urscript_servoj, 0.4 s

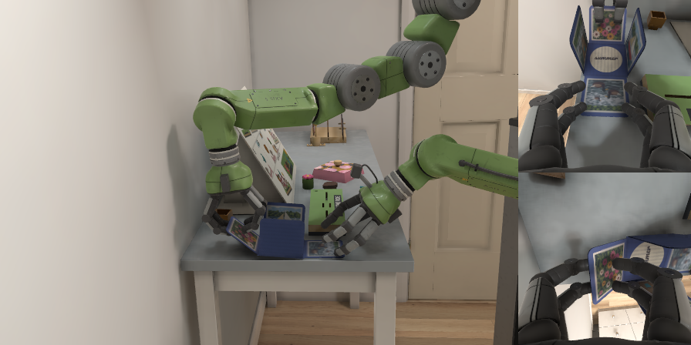R joints -5 29 37 27 141 122 -13, 611 -135 41, -10 5 -99, -91 40 11, 20, tips 19 -18 131, 18 18 130, -18 18 131, -18 -18 131. L joints -45 -17 1 117 142 65 -81, 436 -55 29, 71 -31 -63, -39 -92 0, 55, tips 18 36 147, 18 -36 147, -18 -36 147, -18 35 147. Torso joints 706. Base. Camera 880 860 457, -29 -92 -27, -95 32 -5
servoj([-0.0898, 0.5144, 0.6381, 0.4739, 2.4618, 2.1369, -0.2277]) # right
rq_move(215) # right
set_thumb([0.019, -0.018, 0.131]) # right
set_index([0.018, 0.018, 0.130]) # right
set_middle([-0.018, 0.018, 0.131]) # right
set_ring([-0.018, -0.018, 0.131]) # right
servoj([-0.7867, -0.2911, 0.0250, 2.0481, 2.4753, 1.1272, -1.4140]) # left
rq_move(143) # left
set_thumb([0.018, 0.036, 0.147]) # left
set_index([0.018, -0.036, 0.147]) # left
set_middle([-0.018, -0.036, 0.147]) # left
set_ring([-0.018, 0.035, 0.147]) # left
set_torso([0.706])
set_base([0.000, 0.000, 0.0000])

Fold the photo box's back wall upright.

servoj([-0.1048, 0.3993, 0.8422, 0.4198, 2.4056, 2.2873, -0.2964]) # right
set_index([0.018, 0.017, 0.130]) # right
set_ring([-0.018, -0.017, 0.131]) # right
servoj([-0.7866, -0.2821, 0.0092, 2.0500, 2.4741, 1.1277, -1.4107]) # left
set_middle([-0.018, -0.037, 0.147]) # left
set_ring([-0.018, 0.036, 0.147]) # left
set_torso([0.705])
set_base([0.000, 0.000, -0.0001])
